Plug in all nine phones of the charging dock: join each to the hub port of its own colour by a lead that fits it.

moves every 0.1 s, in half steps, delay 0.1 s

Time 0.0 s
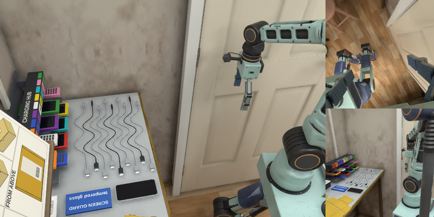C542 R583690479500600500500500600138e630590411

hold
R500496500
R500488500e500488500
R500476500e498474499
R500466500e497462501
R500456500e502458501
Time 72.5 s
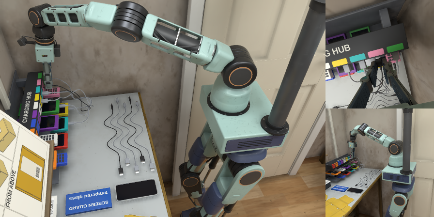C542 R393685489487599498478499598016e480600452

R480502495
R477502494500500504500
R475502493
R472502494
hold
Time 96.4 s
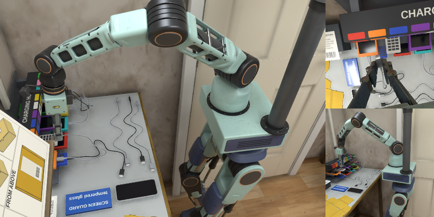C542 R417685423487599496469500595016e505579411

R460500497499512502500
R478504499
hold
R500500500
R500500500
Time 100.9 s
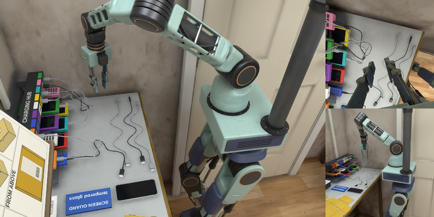C542 R445688493497600503579500561030e496579428

R538576571497548496500e452554542
R530588554498544499500e455558541
R524586544498538499500
R516568532498530499500
R510546522500520500500
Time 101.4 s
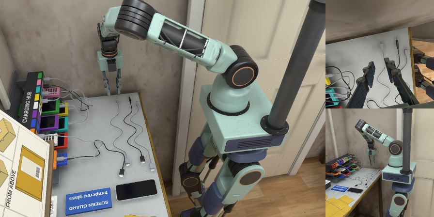C542 R454709509500600501597500525030e485592440

R504522511500510500500
R501506503
hold
hold
R503514508502498501489
R503530517502496501500
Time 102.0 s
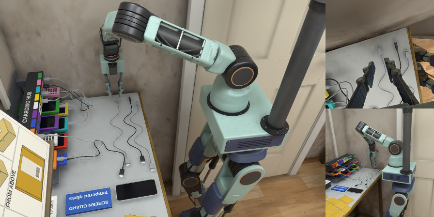C542 R455713512500600500598500519030e482596443

R504546524500492500500
R503552526498492499500
R504546520499496502500e487532523
R501534507501498503497e491524509
R503520499
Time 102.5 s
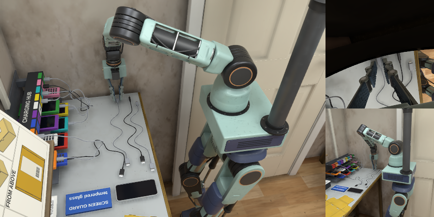C542 R455724517500600500597500524019e479603450

R500506500500500500484
R500502500
hold
hold
hold
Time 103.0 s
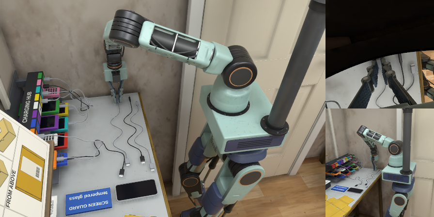C542 R456727517500600500597500524011e478605451

hold
R498478499500498500500
R498452495500496500500
R492424479500484500500
R485406462500468500500
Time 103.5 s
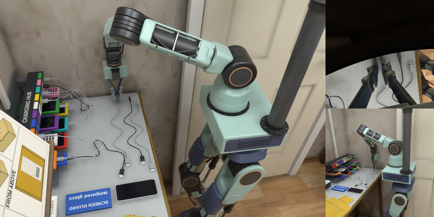C542 R455722517500600501597500525011e480601449

R476392451501458498500e536434451
R476392447499456497500e539440450
R470400437498454499500e542444451
R464416426498452499500
R455440406500452500500
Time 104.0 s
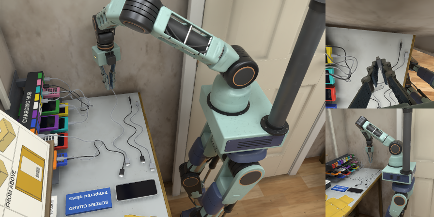C542 R450695503499600501582500558011e490584437

R451464396501454498500
R449478392501456498500
R446482389498456499500e518496456
R447484387497454501500e515502458
R448492390497452501500
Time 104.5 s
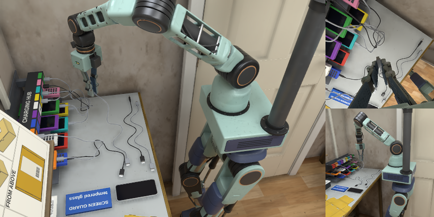C542 R437684476500600501550499587011e498578424

R457526407500452500500
R465564424500448500500
R474598451499450502500
R485612471497456501500e464550501
R491612482497460501500e463552503
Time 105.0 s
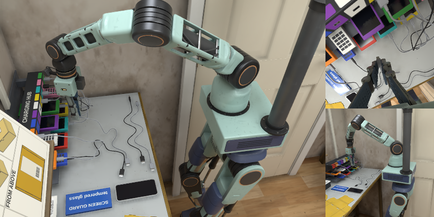C542 R427696453500600501505499600011e496585418

R490600484499464502500e467550505
R482570487501478503500
R479538493499490502500
R485514495
hold
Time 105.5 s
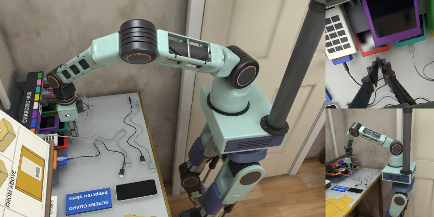C542 R423718449500600501479499598011e488597419

R500500500
hold
hold
R497500501
R494500499
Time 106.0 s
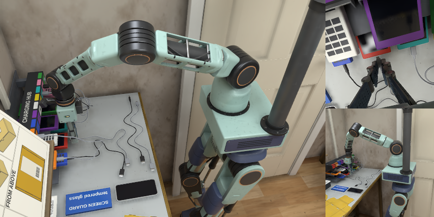C542 R422718448500600500478500598011e487598419

R492500498
R490500498
R487500499501500503500
R484500497
R482500496
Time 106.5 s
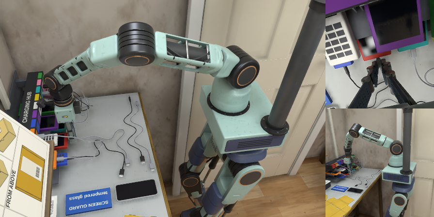C542 R420718448500600500478500598011e487599420

R478500496498500504500
R479500497
R478500496
hold
R478500496501500507500
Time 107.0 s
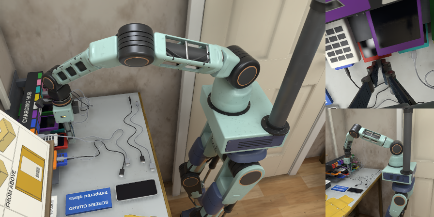C542 R419718448501600500478500598011e486601420

hold
hold
R480500495
R487500499500500504500
R496500500500500500500
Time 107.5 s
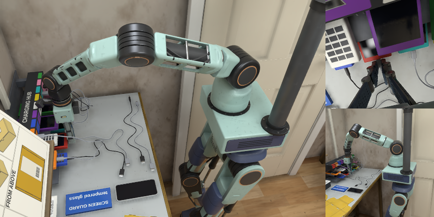C542 R419718448500600500478500598011e486600420

R500500500
R504500502500500500510
R504500500500500500509
R504500502500500500500
hold
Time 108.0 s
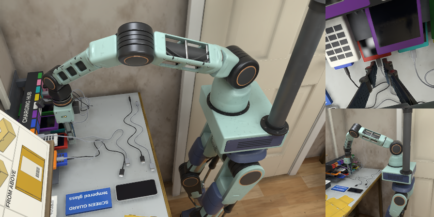C542 R420718448500600500478500598020e486599420

R500496500
R501478498
R503456499
R502440501e519468493
R502432501e521466492
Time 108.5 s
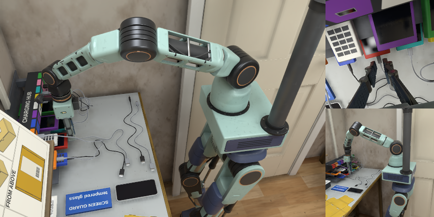C542 R420712448500600500478500598020e488596420

R504426502500504500500e524462496
R510422507500510500510
R524414524500528500500
R542412542501546498500
R561434559501556498500
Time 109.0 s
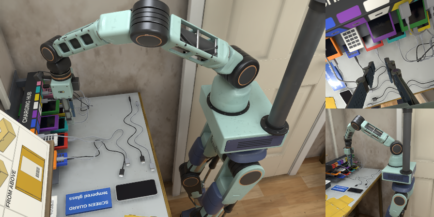C542 R424690452499600500493500600030e496584419

R572468569500560500500e530466503
R579498577498560499500e519478507
R585516584499558497500
R584528585501556498500
R581534582501556498500
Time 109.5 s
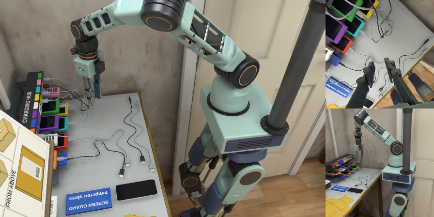C542 R444686472499600499546501589030e503575422

R582544580501558498500e482510520
R575554575501556498500
R571564570503556499500
R571568570501556498500
R570566568501554498500
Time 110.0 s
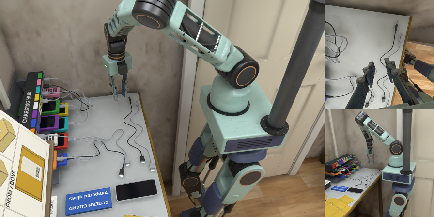C542 R465700493500600500585500552030e498577429

R562560562500548500500e461536546
R549548547502538501500
R533534533502526501500
R517516517501512498500
R506504505501504498500
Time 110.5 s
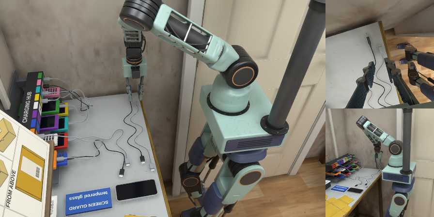C542 R478713506500600500598500519030e489585441

hold
hold
R500514509500498500489
R501532518
R502546525500498500500
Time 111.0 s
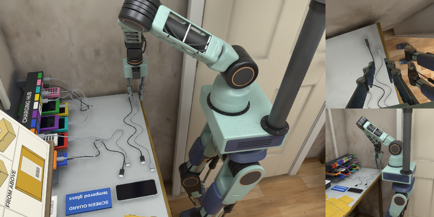C542 R478715507500600500598500519027e488586442

R502552525500496500500
R501546516
R499534506500498500497
R499518502502500501500
R500506500501500503484
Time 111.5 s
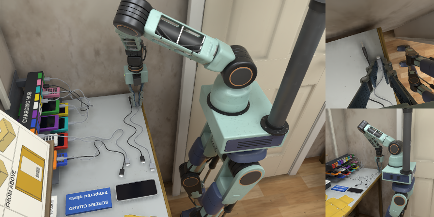C542 R478727512501600500598499521016e482595450

hold
hold
hold
hold
hold
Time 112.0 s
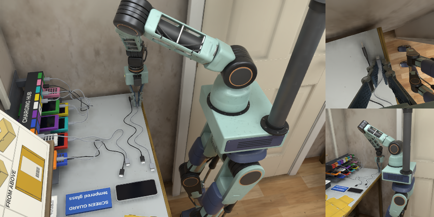C542 R478727512500600501598500521011e483594451

R501478498e505492485
R495454491501494498500
R480434467500478500500
R465426442500460500500
R458422425499450497500
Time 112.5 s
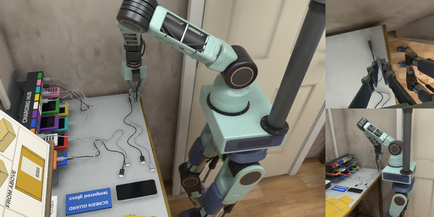C542 R476716507499600501595501532011e486589445

R454424419499446497500
R451424415500444500500e555452433
R452432414500444500500e552460440
R445454404498442499500e543474450
R441482400498442499500e528492458
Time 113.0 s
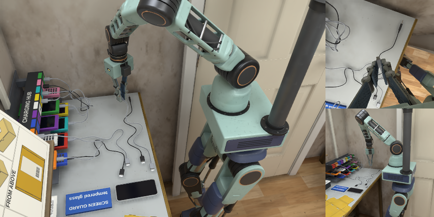C542 R463696484499600501567500574011e501574427

R437506398500442500500e513504462
R434516396500442500500e502514468
R421518413500444500500e484526477
R405512438497446501500e469536495
R388504475497450501500e450546517
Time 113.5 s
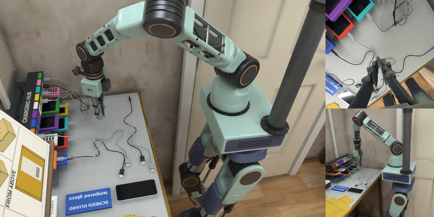C542 R445698459500600501519499598011e504577417

R381500504497456501500e443552533
R389506515496460503500e441556541
R405516515498464504500e447556542
R431524510501476503500
R459524503501490503500
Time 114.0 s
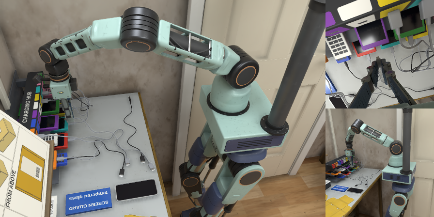C542 R417701458501600500481500598011e489591424

R483516499
R496504500499500502500
hold
R499500502
hold
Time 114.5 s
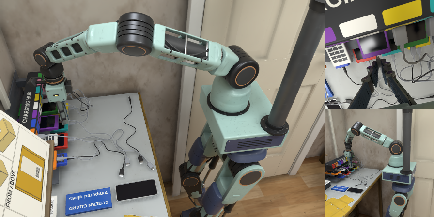C542 R413703458500600500478500598011e486596426

hold
hold
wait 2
R498500499
R494500499
R490500498499500502500
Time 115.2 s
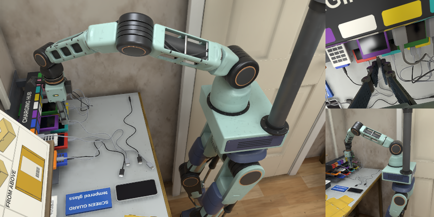C542 R413703458500600500479500598011e486596426

R488502497
R486502496
R484502497501498503500
R480502495500498504500
R476502495
